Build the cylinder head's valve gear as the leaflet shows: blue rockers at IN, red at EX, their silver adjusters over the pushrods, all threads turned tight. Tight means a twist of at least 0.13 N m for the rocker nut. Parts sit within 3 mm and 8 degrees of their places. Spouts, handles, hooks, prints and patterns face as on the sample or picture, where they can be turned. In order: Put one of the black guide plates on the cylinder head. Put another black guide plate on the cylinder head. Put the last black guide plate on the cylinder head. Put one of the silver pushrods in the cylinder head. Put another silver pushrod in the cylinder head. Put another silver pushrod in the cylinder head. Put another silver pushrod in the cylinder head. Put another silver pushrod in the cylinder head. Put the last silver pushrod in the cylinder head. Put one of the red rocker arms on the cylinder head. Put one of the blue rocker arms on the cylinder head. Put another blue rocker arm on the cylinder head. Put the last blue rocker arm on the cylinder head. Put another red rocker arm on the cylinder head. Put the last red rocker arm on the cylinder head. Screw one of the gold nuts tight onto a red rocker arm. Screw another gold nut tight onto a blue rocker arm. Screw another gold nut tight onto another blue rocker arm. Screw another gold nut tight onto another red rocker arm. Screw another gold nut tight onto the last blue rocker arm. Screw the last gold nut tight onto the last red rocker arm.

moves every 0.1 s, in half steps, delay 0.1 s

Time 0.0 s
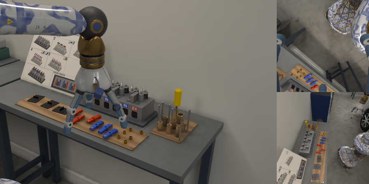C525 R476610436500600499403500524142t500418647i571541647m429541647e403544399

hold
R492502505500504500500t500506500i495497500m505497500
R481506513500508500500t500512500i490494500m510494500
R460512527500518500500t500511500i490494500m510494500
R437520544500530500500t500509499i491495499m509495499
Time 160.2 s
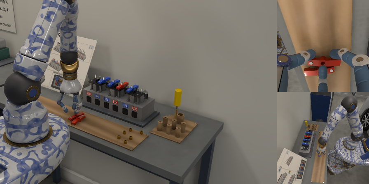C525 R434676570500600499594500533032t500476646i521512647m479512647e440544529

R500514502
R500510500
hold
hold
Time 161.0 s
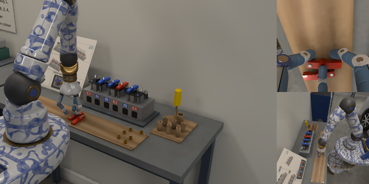C525 R433678570500600499594500533031t500476646i521512647m480512646e439545531

R485504507
R487504509m498501502
R489504509
R489504507m498501502
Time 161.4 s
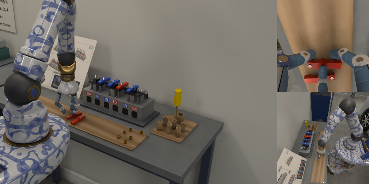C525 R431678572501600499594500533032t500476646i521512647m479512646e438545532

hold
R498502500
R500498500
R500494500
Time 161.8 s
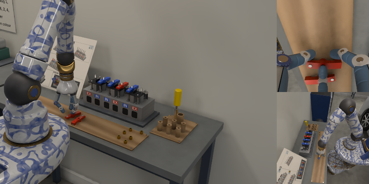C525 R430678573500600499594500533032t500476646i521512647m478513647e437545532

hold
Rm501500499
Rm501499499
hold
R502498500
R512494499e513500491
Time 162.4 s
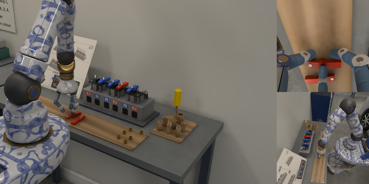C525 R430677573500600499594500533032t500476646i521512647m479512647e438545532

R522490498
R526494496
R522500496
hold
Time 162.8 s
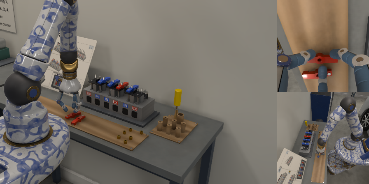C525 R434676572500600499594500533032t500476646i521512647m479512647e441545529

R504500500
hold
R500500500
R500502498
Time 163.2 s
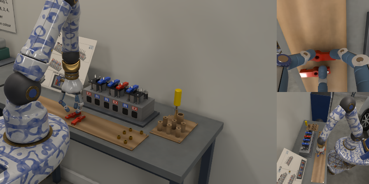C525 R435676572500600499594500533032t500476646i521512647m479512647e441545529

R500512498
R500522500
R500524500
R500518500
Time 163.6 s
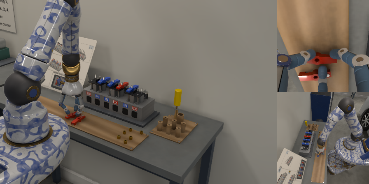C525 R435680572500600499594500533032t500476646i521512647m479512647e441547532

R500510500
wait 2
Rt500502501i497499500m503499500
Rt500504501i495498500m505498500
Rt500505500m505497500
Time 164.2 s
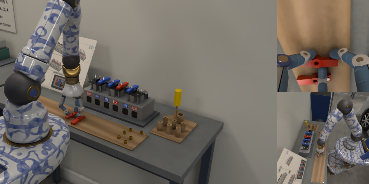C525 R435681572500600499594500533030t500477647i520511647m480511647e441547533

Rt500506500i495497500m505497500
Rt500506500i495497500m501499500
Rt500502499i497498499m504498499
Rt500504497i495498497m507496497
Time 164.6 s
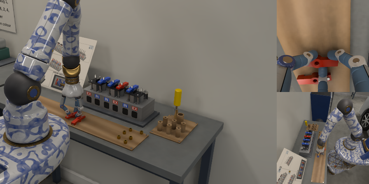C525 R435681572500600499594500533022t500481648i515508647m482511648e441547533

hold
R500498500i497500498
R500486500m506496497
R502470502
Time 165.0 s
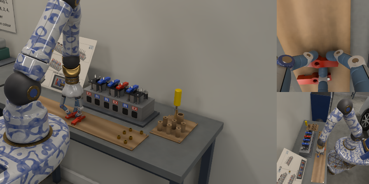C525 R435681572500600499594500533021t500481646i514508646m483511647e441547532

R505440508500498500500
R510412523
R521402542500496500500t500503499i497501499m505494497
R530404560500492500500e510490475
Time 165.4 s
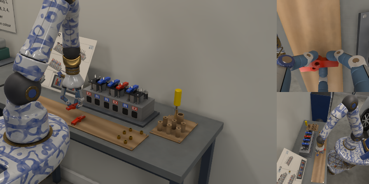C525 R437666575500600500594500534021t500481646i514508646m483511647e440540522

R537414577500490502500
R544424587500490502500
R547436598500488500500
R547450600500488500500
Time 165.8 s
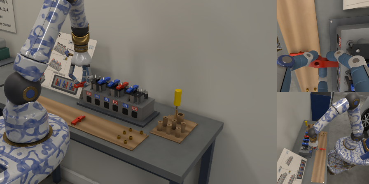C525 R446647593500600500591501541021t500481646i514508646m482510647e444544525

R546470591500490498500
R539490573500490498500
R523508548
R510518523
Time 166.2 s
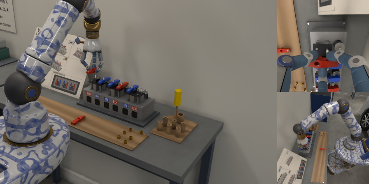C525 R455642611500600499588501548021t500481646i514508646m482510647e449553536

R503512508
Ri498501500m507495497
hold
hold
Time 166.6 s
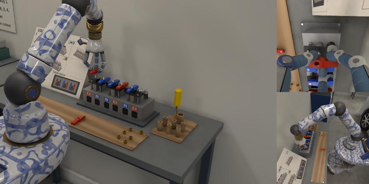C525 R456645613500600499588500548021t500481646i514508646m482510647e449554537

R500504502496496496500
R500510504493492491500
R498514504492494493500
R498514500
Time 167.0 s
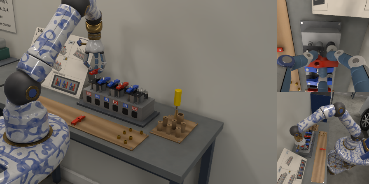C525 R456646613504600496586499551021t500481646i514508646m482510647e448556540

R500516498
R500518500
R500520500e510510503
R500520500
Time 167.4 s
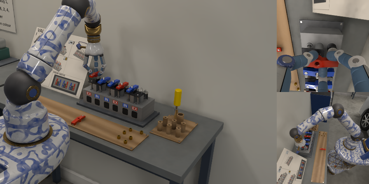C525 R456650613504600495586499552021t500481646i514508646m482510647e449558541

R500516500t500502499i498501499m506495497
R500512500
hold
hold
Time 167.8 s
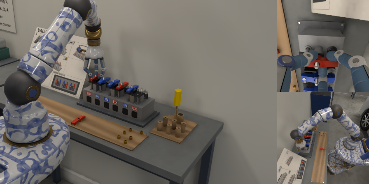C525 R456653613504600495586499552021t500481646i514508646m482510647e450559541

Ri499501500m504496498
Rt500501500i499500500m501499499
Rt500499500i501500500m499500500
Rt500498500i501501500m499501500
Rt500497500i502501500m499501500
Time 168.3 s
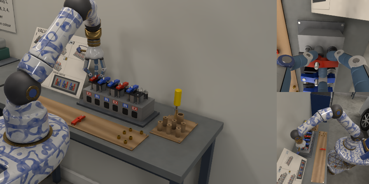C525 R456653613504600495586499552023t500480646i515508646m481511647e450559541

Rt500497500i503502500m498501500
Rt500497500i503502500m497501500
Rm498501500
hold
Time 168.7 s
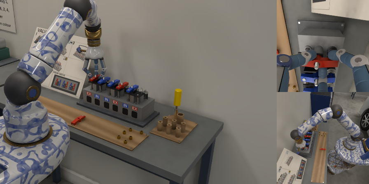C525 R456653613504600495586499552030t500477646i518511646m478513647e450559541

hold
Ri502501500
R500498500
R500494500t500499500m501500499
R500482500
R498468496i501501501
R495452482
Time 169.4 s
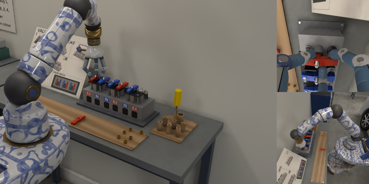C525 R456651613504600495586499552031t500476646i520511646m479512647e449557540

R489446461
R481476430502502502500
R475512406
R473540396502502502500
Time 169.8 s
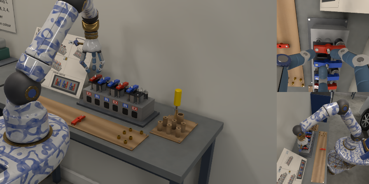C525 R452644601504600496586499551032t500476646i521512647m479513646e445546528

R473556400502502504500e490468447
R473566402502502504500e493476457
R475568406e494484472
R476570410500502502500
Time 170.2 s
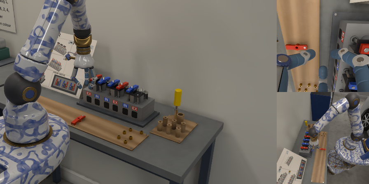C525 R446657579502600499587499550032t500476646i521512647m479513646e443540518

R478572416500502504500
R481564430
R484554447502500502500
R490538465
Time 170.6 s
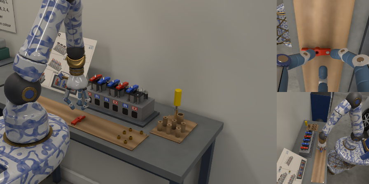C525 R441672562500600499587500549032t500476646i521512647m479513646e443540519

R495522480
R497512492
hold
hold
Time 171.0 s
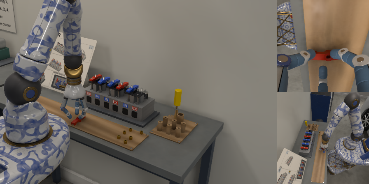C525 R439676558499600500587501549032t500476646i521512647m479513646e443541521

hold
R502512500
R502522500
R502524502
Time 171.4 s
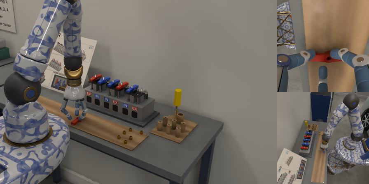C525 R440679558499600500587501549032t500476646i521512647m479513646e443542523

R500518500
R500510500
hold
hold
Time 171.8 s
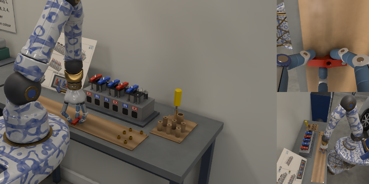C525 R440681558500600500587501549032t500476646i521512647m479513646e443544526

Rt500502500i497498500m502498500
Rt500504500i495497500m504497500
hold
Rt500504500i495497499m504498500
Rt500504501i499500500m500501500
hold
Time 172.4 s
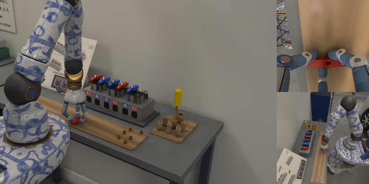C525 R440681558500600500587501549024t500480646i517509647m482510647e443544526

Rt500501500i497498499m503498499
Rt500502498i494497497m507496497
R500498500
R500484500t500504498i493497498m507496498
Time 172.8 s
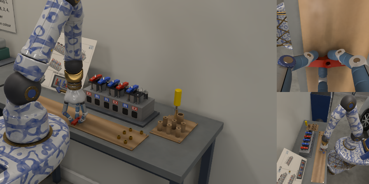C525 R440681558499600500587501549022t500482646i516508646m482510647e443544526

R504468500500496500500t500503499m507497498
R520446503500476500500
R541428511500452500500
R565426517500422500500
